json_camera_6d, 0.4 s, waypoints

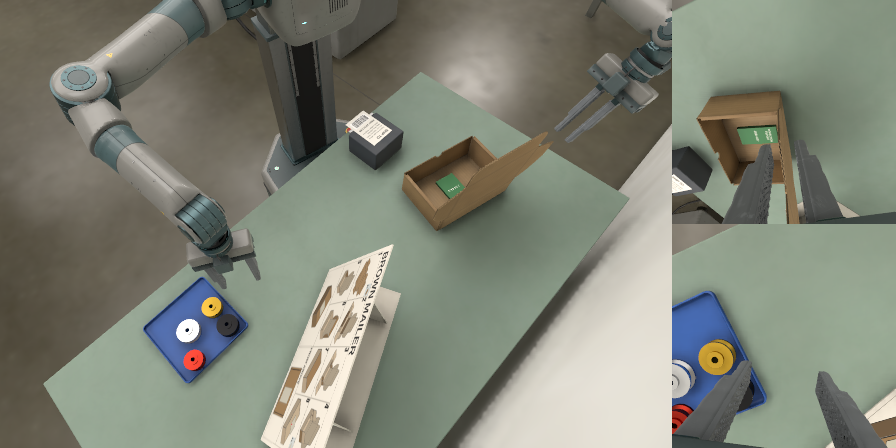R -226 127 960, 7 53 85, 97 -24 7, 70. L 538 -215 953, -41 56 72, 52 79 -32, 24. Base. Camera 1000, -5 -47 -88
{"right": {"position": [-0.226, 0.127, 0.960], "rotation": [-0.244, -0.815, 0.525, 0.967, -0.243, 0.072], "gripper": 0.070}, "left": {"position": [0.538, -0.215, 0.953], "rotation": [0.748, -0.243, 0.617, 0.520, 0.793, -0.317], "gripper": 0.024}, "base": [0.000, 0.000, 0.000]}

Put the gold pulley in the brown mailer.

{"right": {"position": [-0.311, 0.184, 0.971], "rotation": [-0.157, -0.816, 0.556, 0.986, -0.164, 0.039], "gripper": 0.070}, "left": {"position": [0.537, -0.215, 0.953], "rotation": [0.748, -0.243, 0.618, 0.520, 0.794, -0.317], "gripper": 0.024}, "base": [0.000, 0.000, 0.000]}
